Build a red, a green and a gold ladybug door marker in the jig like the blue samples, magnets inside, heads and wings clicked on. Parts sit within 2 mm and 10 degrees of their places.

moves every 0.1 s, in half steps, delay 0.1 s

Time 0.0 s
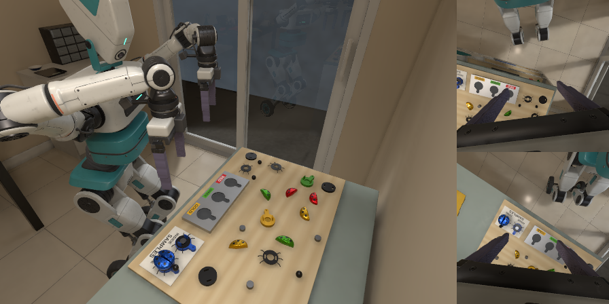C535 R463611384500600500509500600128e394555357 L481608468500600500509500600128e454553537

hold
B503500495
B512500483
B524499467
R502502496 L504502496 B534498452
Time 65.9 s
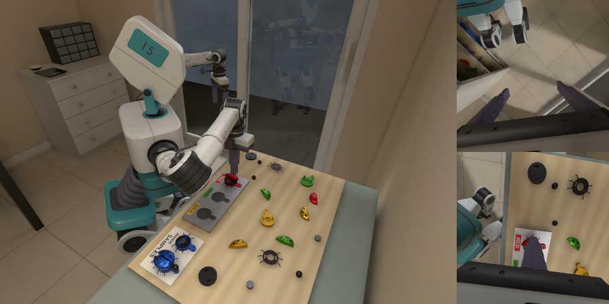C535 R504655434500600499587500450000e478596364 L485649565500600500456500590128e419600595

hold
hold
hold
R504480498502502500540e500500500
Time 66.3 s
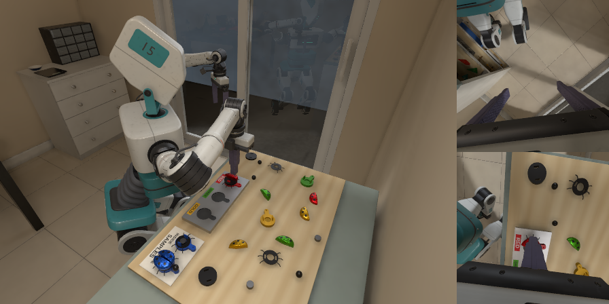C535 R504654434500600500587500450000e478596364 L486649565500600500456500590128e419600595

R514460495500506500540e498492504
R547460485500518500540
R582474474500532500540
R605488468500546500540
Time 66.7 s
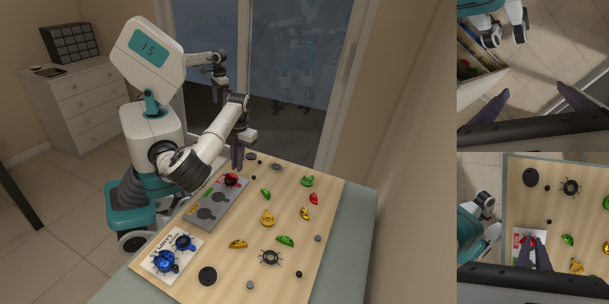C535 R512647431500600500581500442034e479594366 L485649565500600500456500590128e419600595

R611496466498554500534
R611500466498560498500
R609500466498562498500
R609500466500564498500
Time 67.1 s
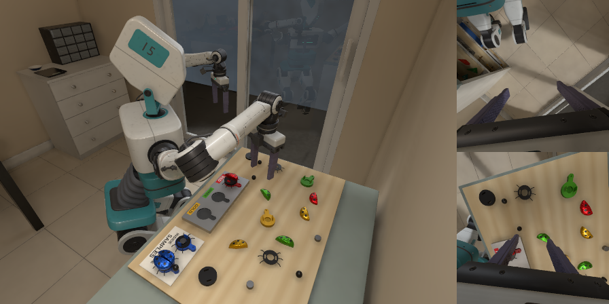C535 R535646424499600500551501414076e484590373 L486649565500600500456500590128e419600595

R611502466500564498500
R613504466498562496500
R611508466498558496500
R601516469498548498500
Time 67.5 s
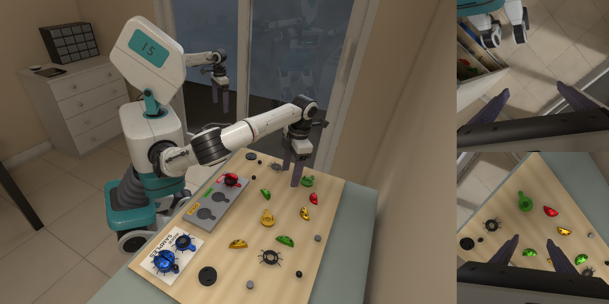C535 R559647417499600500507500400076e494588385 L486649565500600500456500590128e419600595

R584524474498536498500
R557528484500524498500
R533530492500516496500
R516524497
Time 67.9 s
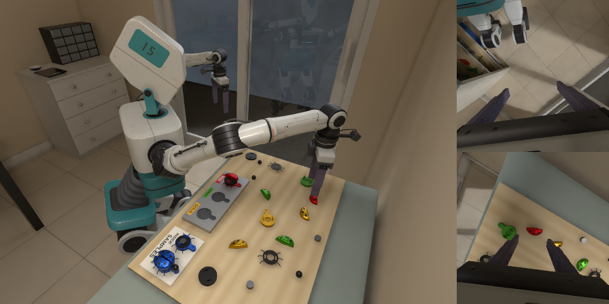C535 R574652412499600500482500402076e503592393 L486649565500600500456500590128e419600595

R506516498
R500508500500502500500
hold
hold
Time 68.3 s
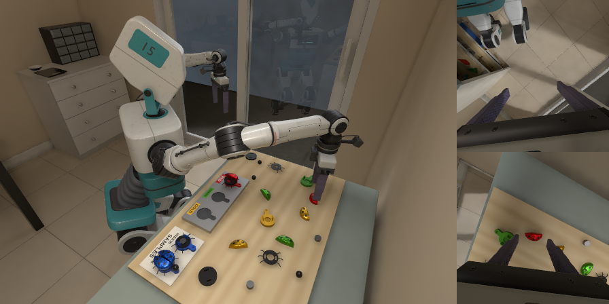C535 R575655411500600500479500402076e503592392 L486649565500600500456500590128e419600595

R498520500
R498540498
R498544498
R500536500500502500460
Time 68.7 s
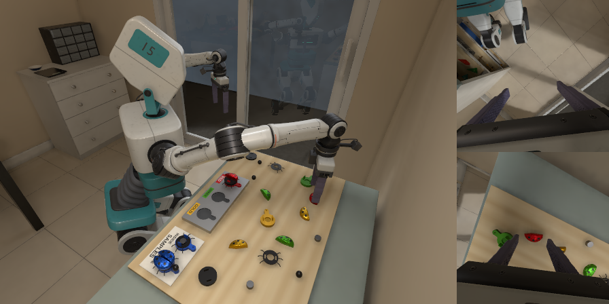C535 R575660411500600500479500402076e503594390 L486649565500600500456500590128e419600595

R500522500500500500460
R500510500500500500460
hold
R500500500500500500460
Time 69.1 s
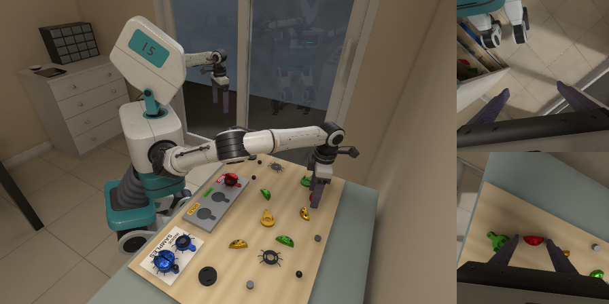C535 R575665411500600500479500402059e503594390 L486649565500600500456500590128e419600595

R500500500500500500490
R500500500500500500490
R500500500500500500490
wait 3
R500476500
R496452502500496500500
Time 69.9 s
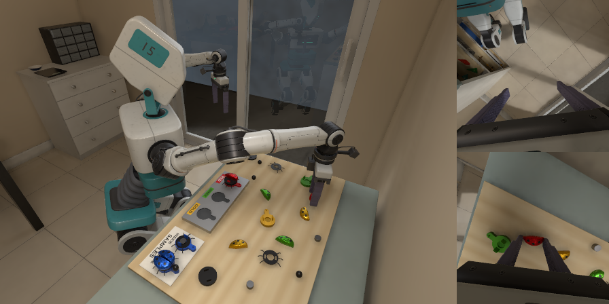C535 R575663411500600500479500402055e503594390 L486649565500600500456500590128e419600595

R475432506500486500500e481480493
R451428508500474500500e466476475
R423442512500462500500e447478454
R400464517500454502500
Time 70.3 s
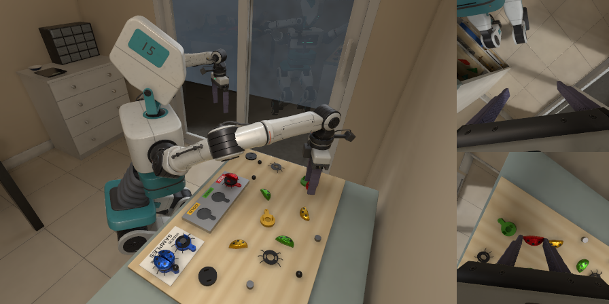C535 R565649413501600500497500400055e495589385 L486649565500600500456500590128e419600595

R390482520500448502500
R388494520500444502500
R388500520500442502500
R390502520500442504500
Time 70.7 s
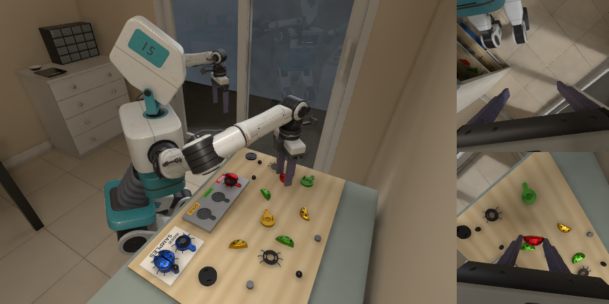C535 R541646417502600500538499407055e483591371 L486649565500600500456500590128e419600595

R390502520500442504500
R388502520500444504500
R386502522500448504500
R386504522500452504500e486538469
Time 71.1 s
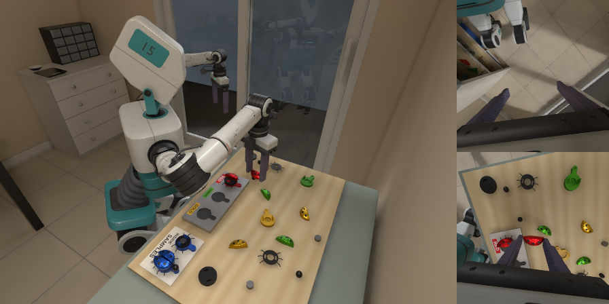C535 R517646422502600499572499431055e476598362 L486649565500600500456500590128e419600595

R396508518500460504500e490534475
R415514514502472504500
R447522510502484504500
R477528506
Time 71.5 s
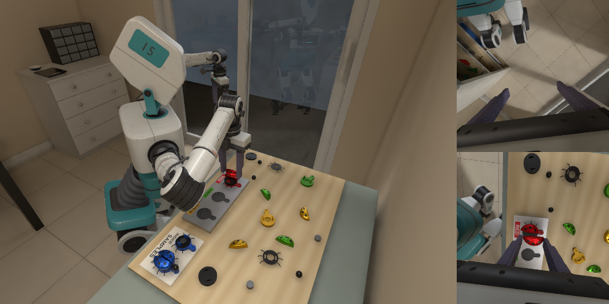C535 R500649425501600500586499449055e474604358 L485649565500600500456500590128e419600595

R494522504
R498512500
R498506500
R500504500
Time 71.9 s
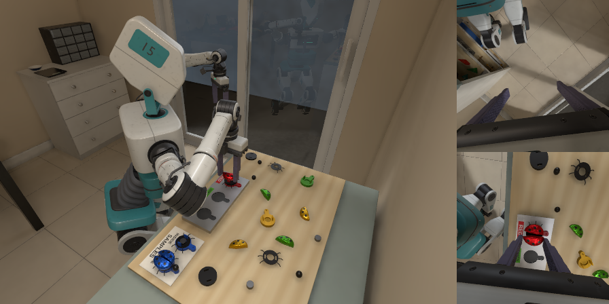C535 R499653425500600500586500449055e475607357 L486649565500600500456500590128e419600595

hold
hold
hold
R500500500500498500500
R500502500500496500500
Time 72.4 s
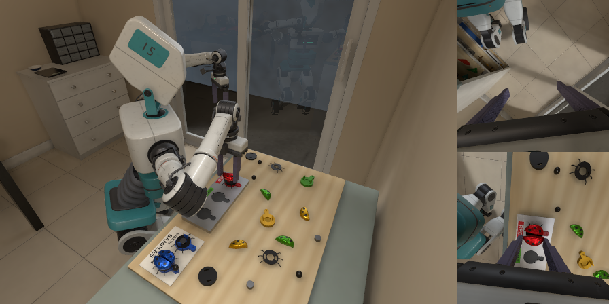C535 R499653425500600500586500449055e475607357 L486649565500600500456500590128e419600595

R502508500
R502512500
R500514500
R500514500
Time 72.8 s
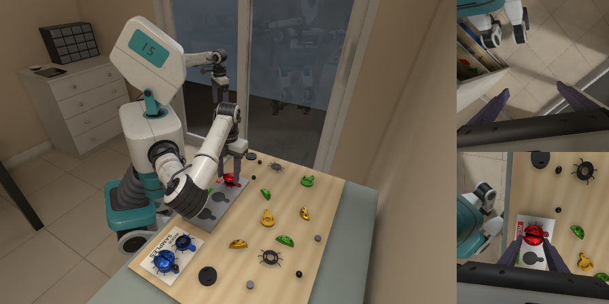C535 R499655425500600500587500450055e476608357 L486649565500600500456500590128e419600595

R500512500
R500508500
R500504500
hold
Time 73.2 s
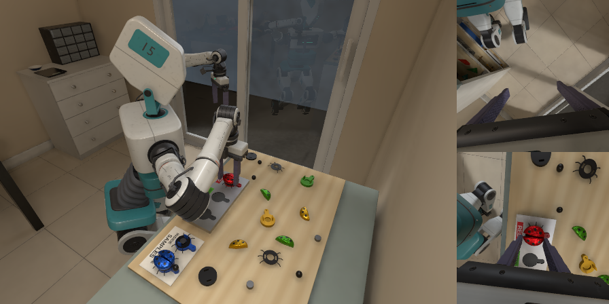C535 R499657425500600500587500450055e476610356 L486649565500600500456500590128e419600595

hold
R500504500500500500510
R500504500500500500507
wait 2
R500490500
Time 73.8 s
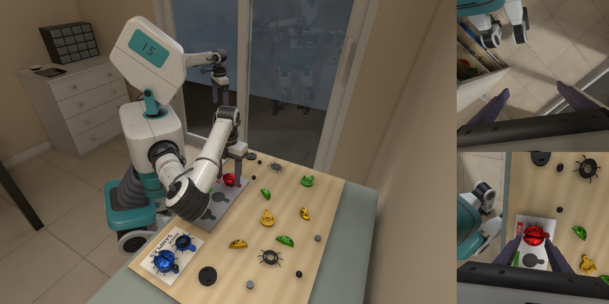C535 R499657425500600500587500450062e477610356 L486649565500600500456500590128e419600595

R500474500
R500470498
R498482494
R497492490500498500460
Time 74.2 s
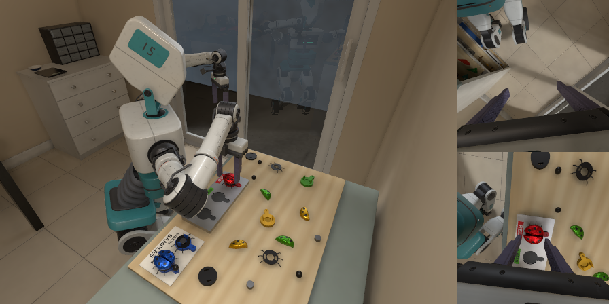C535 R499653425500600500587500450062e475607357 L486649565500600500456500590128e419600595

R495498488500498500460
R497502490500498500460e492506493
R498504494e488492499
R500504498e488488501
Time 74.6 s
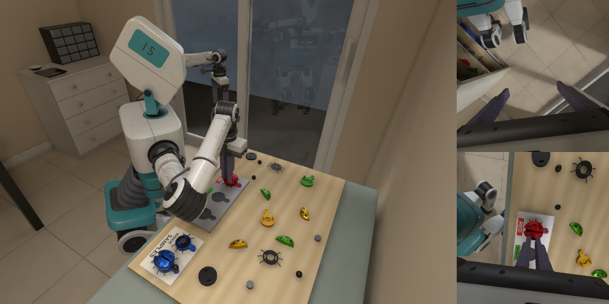C535 R498652423500600500587500452000e474609355 L486649565500600500456500590128e419600595

Re490492501
R500506500
R500508500e492494499
R500508500e490492499
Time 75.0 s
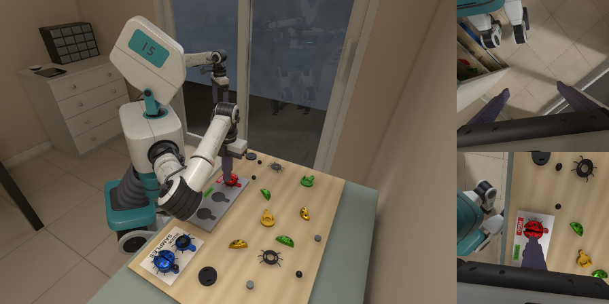C535 R498654423500600500587500452000e472608355 L486649565500600500456500590128e419600595

hold
hold
hold
R500510500
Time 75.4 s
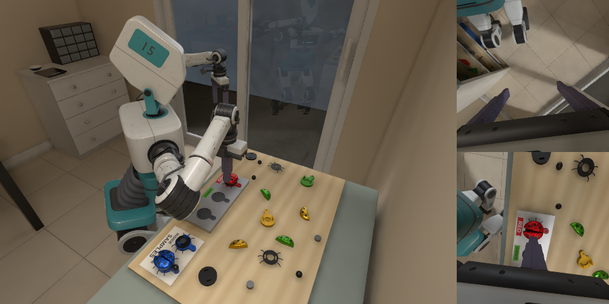C535 R498654422500600500587500451000e471607355 L486649565500600500456500590128e419600595

R500516500
R500522500
R500526500
hold
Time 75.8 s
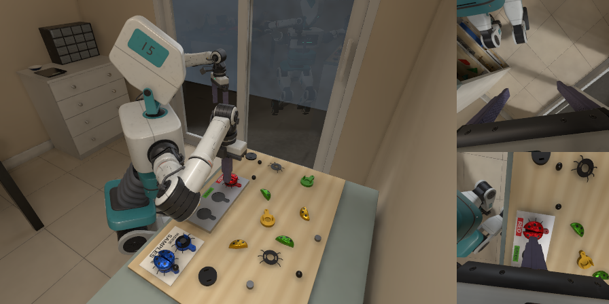C535 R498654423501600501587499451000e472609355 L485649565500600500456500590128e419600595

R500522500
R500512500
R500504500
R500502500498500502500
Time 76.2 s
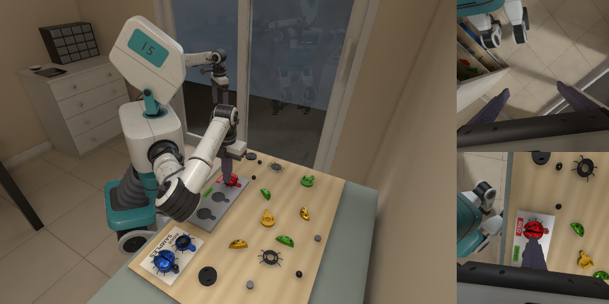C535 R498654423501600501587500451000e471608355 L485649565500600500456500590128e419600595

R500502500
hold
hold
R500482500500500500536
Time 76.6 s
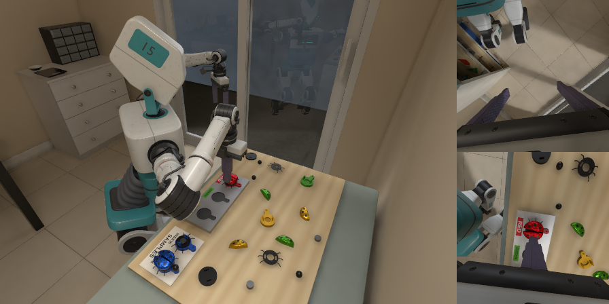C535 R498654423500600500587500451000e471607355 L486649565500600500456500590128e419600595

R506464502
R531462518
R560472535
R579486544
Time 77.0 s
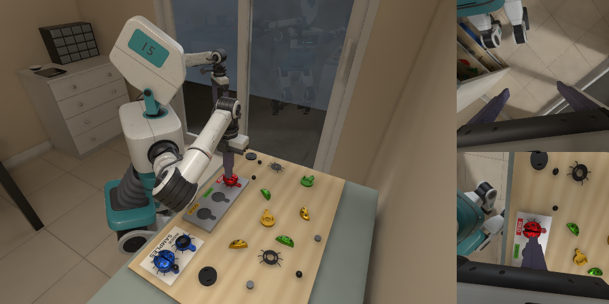C535 R503648425500600500587500451015e471596361 L486649565500600500456500590128e419600595

R587500549
R577516544
R562526535
R539530521
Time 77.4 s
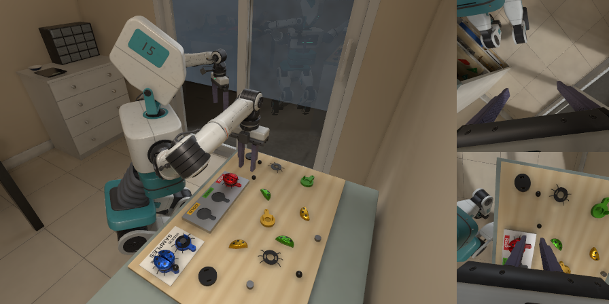C535 R520649435499600499587500452036e480587373 L486649565500600500456500590128e419600595

R519530509
R506524502
R502516500
hold
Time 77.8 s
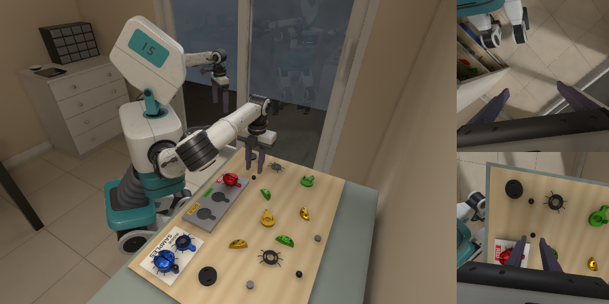C535 R523654437500600500587500452036e482587374 L486649565500600500456500590128e419600595

hold
hold
R498520500500502500500
R498538500
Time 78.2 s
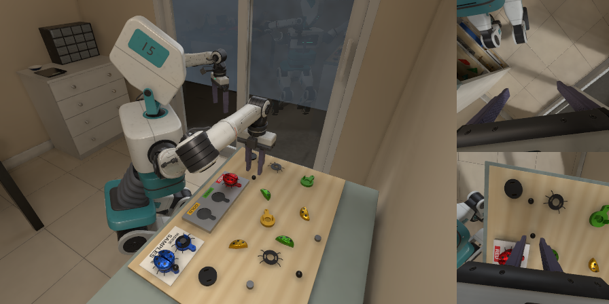C535 R524655437500600500587500451036e482588374 L486649565500600500456500590128e419600595

R500542498
R500536498500500500464
R500522500
hold
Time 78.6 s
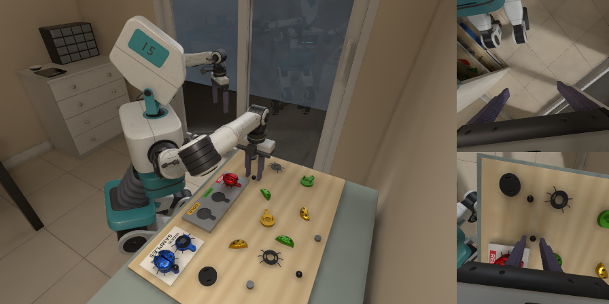C535 R523664436500600500587500451036e484590373 L486649565500600500456500590128e419600595

hold
hold
hold
hold
